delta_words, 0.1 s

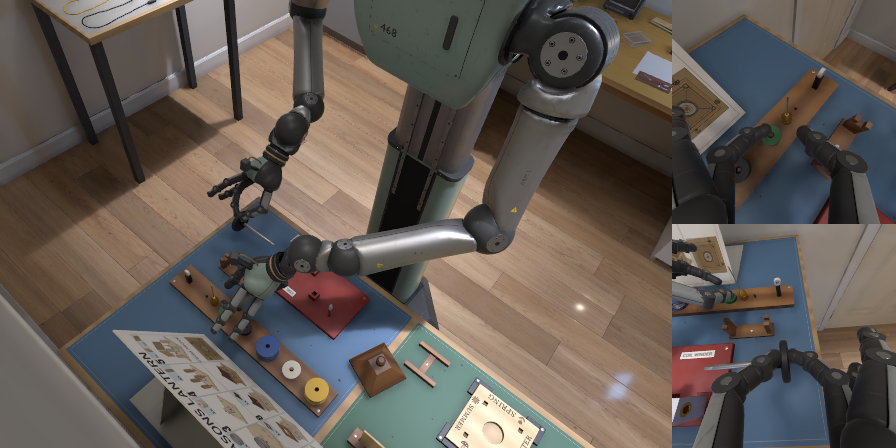R -138 947 735, -47 67 -57, -77 1 64, 3, tips 0 -11 144, 23 86 141, 0 10 146, -23 85 143. L -145 977 533, -70 71 -2, 4 6 100, 29, tips 0 24 145, 23 -103 129, 0 -22 147, -23 -103 129. Base. Camera 1847, 8 79 60, 100 -9 0

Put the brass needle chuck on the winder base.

R right 24 down 5 away 31 tipaway 0 close 3t500523486i500494503m500464476r500504498 L left 7 down 2 away 5 cw 2 open 1t500500499i500501500m500500500r500501500 B500500500
